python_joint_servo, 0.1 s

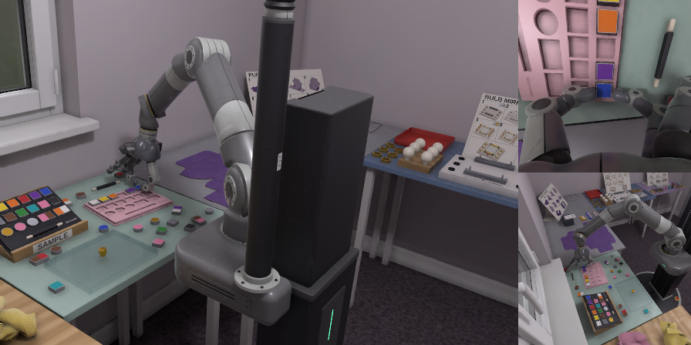R joints 31 49 9 80 -12 60 -37, 671 -228 20, 8 16 -98, 99 -12 6, 24, tips 0 -25 158, 30 125 157, 0 22 160, -30 122 160. Torso joints 657. Base. Camera -504 877 756, 50 -78 -39, -83 -56 7
arm.servo_j([0.540, 0.860, 0.165, 1.390, -0.211, 1.050, -0.645])
arm.gripper.move(0.024)
arm.move_thumb(0.000, -0.025, 0.158)
arm.move_index(0.030, 0.125, 0.157)
arm.move_middle(0.000, 0.022, 0.160)
arm.move_ring(-0.030, 0.122, 0.160)
torso.move(0.657)
base.move(0.000, 0.000, 0.000)

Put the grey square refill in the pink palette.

arm.servo_j([0.543, 0.819, 0.166, 1.432, -0.217, 1.047, -0.655])
arm.gripper.move(0.029)
arm.move_thumb(0.000, -0.028, 0.158)
arm.move_index(0.030, 0.124, 0.157)
arm.move_middle(0.000, 0.025, 0.160)
arm.move_ring(-0.030, 0.125, 0.156)
